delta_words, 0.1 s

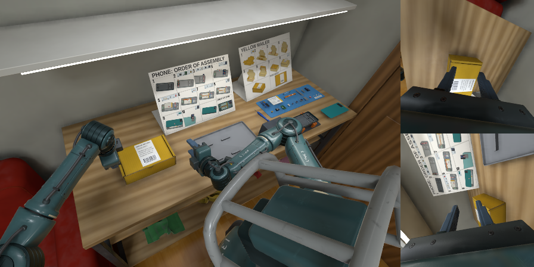R 4 654 500, -47 33 82, 15 95 -29, 40. L -267 618 411, -16 94 30, -46 -34 82, 50. Base. Camera 792, 5 75 66, 100 -6 0

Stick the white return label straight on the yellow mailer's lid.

done
